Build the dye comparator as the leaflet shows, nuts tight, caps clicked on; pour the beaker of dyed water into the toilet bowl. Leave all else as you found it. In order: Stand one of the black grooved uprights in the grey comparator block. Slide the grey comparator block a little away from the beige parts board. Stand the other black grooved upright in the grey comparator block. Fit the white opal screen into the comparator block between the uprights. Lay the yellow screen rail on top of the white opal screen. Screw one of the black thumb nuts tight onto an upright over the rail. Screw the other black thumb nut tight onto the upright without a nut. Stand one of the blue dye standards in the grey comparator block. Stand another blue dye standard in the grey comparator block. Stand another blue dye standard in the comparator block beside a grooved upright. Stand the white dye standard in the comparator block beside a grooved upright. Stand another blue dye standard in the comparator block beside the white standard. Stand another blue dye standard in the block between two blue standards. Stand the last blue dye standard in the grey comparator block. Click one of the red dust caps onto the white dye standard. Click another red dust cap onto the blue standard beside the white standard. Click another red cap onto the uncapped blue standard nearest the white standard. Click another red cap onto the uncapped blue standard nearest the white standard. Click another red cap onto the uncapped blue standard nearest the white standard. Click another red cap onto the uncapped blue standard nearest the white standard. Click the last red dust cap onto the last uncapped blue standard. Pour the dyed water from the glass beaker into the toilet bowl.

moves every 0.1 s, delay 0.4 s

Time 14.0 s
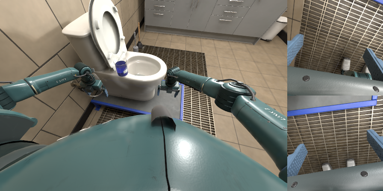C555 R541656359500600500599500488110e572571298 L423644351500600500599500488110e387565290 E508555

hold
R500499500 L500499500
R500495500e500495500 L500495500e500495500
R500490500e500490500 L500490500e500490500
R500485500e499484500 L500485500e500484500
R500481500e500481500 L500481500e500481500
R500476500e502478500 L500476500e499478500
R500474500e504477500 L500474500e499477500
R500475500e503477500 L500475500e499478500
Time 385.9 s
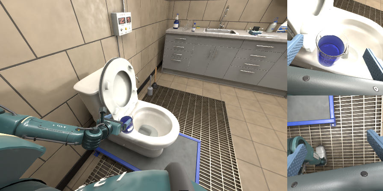C540 R601645250509594533597500474110e603565162 L465622344524550583596500472110e385561294 E515540

L499508495
L500501500501500500500
hold
hold
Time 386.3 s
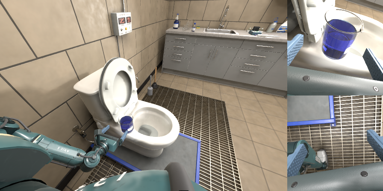C540 R601645250509594533597500474110e603564162 L460641338528533590595500470110e389573291 E515540

hold
hold
hold
L500499501
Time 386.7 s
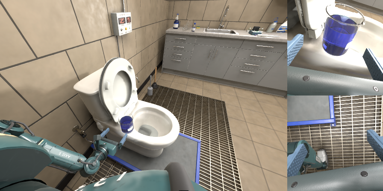C540 R601645250509594533597500474110e603564162 L460643337528530591595500470110e390575291 E515540

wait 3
L508505508
L516509517499501501500
R500500500 L518511523
L514510524
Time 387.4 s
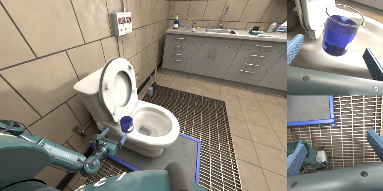C540 R601645250509594533597500474110e603564162 L460642337528530591595500470110e390574291 E515540

L511509525
L509509526e514504511
L508509525500500500500e515504511
L508509525e514504510
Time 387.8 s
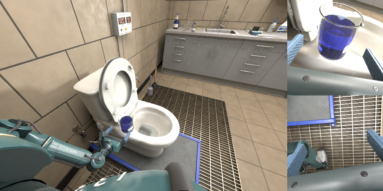C540 R601645250509594533597500474110e603564162 L465645343529531590595500469110e394577294 E515540

L508509525
L508508524
L505504516
hold
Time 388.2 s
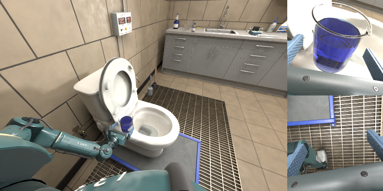C540 R601645250509594533597500474110e603564162 L469649353529531591595500470110e400580298 E515540

L500501509501501500460
L500501509501502499460
L500501508500503499460
L500500501500502499460
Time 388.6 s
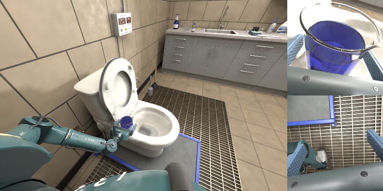C540 R601645250509594533597500474110e603565163 L472652361528532591596501471109e404582301 E515540

L499499499500501500460
L500499499500500500490
L500499499500500500490
L500499499500500500490
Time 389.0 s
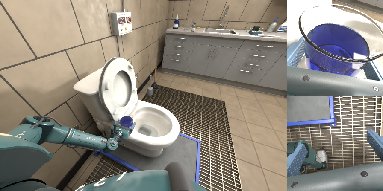C540 R601645250509594533597500474110e603564162 L472653363528531591595501470089e405582301 E515540

hold
hold
hold
L500499500
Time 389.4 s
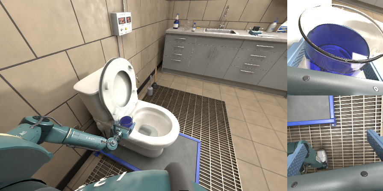C540 R601645250509594533597500474110e603564162 L471653362528532591595500470089e405582301 E515540

hold
hold
hold
hold
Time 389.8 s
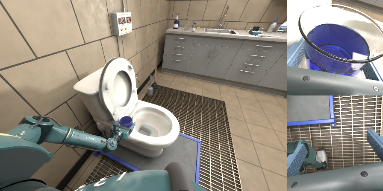C540 R601645250509594533597500474110e603564162 L471653362529532590595501470089e405582301 E515540

L500499499
hold
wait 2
L501490500
L502482500501500499500
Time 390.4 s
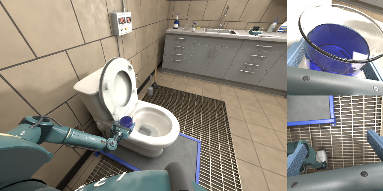C540 R601645250509594533597500474110e603564162 L471653362529532590595501470089e405582301 E515540

L507475503
L513475505501500500500e501491507
L521480512501500503500e511494513
L525487518502500505500e520500515
